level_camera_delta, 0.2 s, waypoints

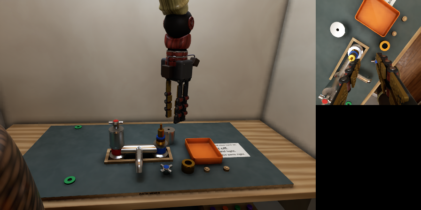R 60 246 594, 1 100 1, 65 0 -76, 38. Base. Camera 448, 1 34 94, 100 -3 0

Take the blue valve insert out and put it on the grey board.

R466507529500498501500 B501500500
